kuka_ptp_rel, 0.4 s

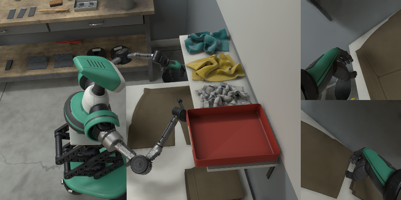R joints 88 61 -46 105 54 -82 40, 652 -302 884, 14 -2 -99, 98 -11 14, 32, tips 15 24 124, 21 70 125, 4 72 125, -12 73 122, -28 75 109. L joints 98 43 -57 105 51 -85 46, 652 134 889, 14 -1 -99, -98 10 -14, 35, tips 15 -22 125, 21 -72 125, 4 -72 125, -12 -73 122, -27 -75 109. Torso joints 80. Base. Camera 205 -1218 2241, 12 66 -74, 97 -24 -6

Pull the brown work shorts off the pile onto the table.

R: PTP_REL {A1 1.75, A2 -5.77, A3 -1.69, A4 -11.45, A5 -1.90, A6 1.02, A7 -4.26}
R: GRIP(34.9)
R: SET_thumb({thumb_x 0.0, thumb_y -3.0, thumb_z 1.1})
R: SET_index({index_x 0.0, index_y 2.0, index_z 0.5})
R: SET_middle({middle_x 0.0, middle_y 0.4, middle_z 1.0})
L: PTP_REL {A1 1.62, A2 -5.84, A3 -2.99, A4 -10.42, A5 0.56, A6 3.64, A7 -4.27}
L: GRIP(35.2)
